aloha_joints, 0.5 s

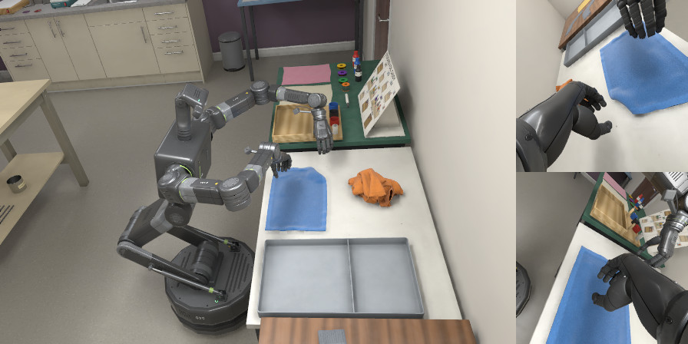R joints 118 26 -100 109 103 -46 1, 428 49 116, 0 0 -100, 17 98 0, 31, tips 15 24 124, 21 70 125, 4 69 125, -12 70 122, -27 72 109. L joints 111 45 -98 71 127 -69 -56, 599 226 112, 0 0 -100, -24 97 0, 31, tips 15 -24 124, 21 -70 125, 4 -70 125, -13 -70 122, -28 -72 109. Torso joints 168. Base. Camera 750 -1432 1305, -21 76 -61, 98 17 -13
[1.936, 0.794, -1.714, 1.245, 2.216, -1.197, -0.976, 0.32, 0.015, -0.024, 0.124, 0.021, -0.070, 0.125, 0.004, -0.070, 0.125, -0.013, -0.070, 0.122, -0.028, -0.072, 0.109, 2.055, 0.461, -1.743, 1.904, 1.803, -0.801, 0.014, 0.32, 0.015, 0.024, 0.124, 0.021, 0.070, 0.125, 0.004, 0.069, 0.125, -0.012, 0.070, 0.122, -0.027, 0.072, 0.109, 0.168, 0.000, 0.000, 0.000]

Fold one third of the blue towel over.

[1.877, 0.755, -1.684, 1.262, 2.243, -1.181, -1.041, 0.33, 0.015, -0.023, 0.124, 0.021, -0.070, 0.125, 0.004, -0.070, 0.125, -0.012, -0.070, 0.122, -0.027, -0.072, 0.109, 2.047, 0.169, -1.774, 1.772, 1.711, -0.728, 0.181, 0.27, 0.015, 0.028, 0.124, 0.021, 0.068, 0.125, 0.004, 0.069, 0.125, -0.012, 0.069, 0.121, -0.027, 0.071, 0.109, 0.168, 0.000, 0.000, 0.000]
